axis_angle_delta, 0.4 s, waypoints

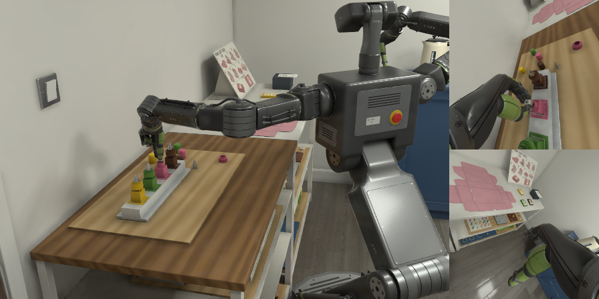R 382 -306 314, 0 0 -100, 100 0 0, 96, tips 15 -12 123, 21 106 124, 4 106 125, -13 107 122, -28 104 102. L 219 654 130, 3 -4 -100, -99 10 -4, 9, tips 17 -34 124, 24 -58 125, 6 -58 125, -10 -43 56, -22 -42 51. Base. Camera -1220 925 707, 88 -31 -36, -34 -94 -3

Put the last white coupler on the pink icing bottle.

right position: 0.0 0.0 0.0; rotation: 0.65 0.76 -0.01 0.1
left position: 0.0 0.0 -1.0; rotation: -0.67 0.73 -0.13 0.4; gripper: 0.0; thumb: 0.1 -1.0 -0.3; index: -0.1 0.5 -0.1; middle: 0.0 0.6 -0.3; ring: 0.0 0.1 0.0; little: 0.0 0.0 0.0
base: 0.0 0.0 0.0
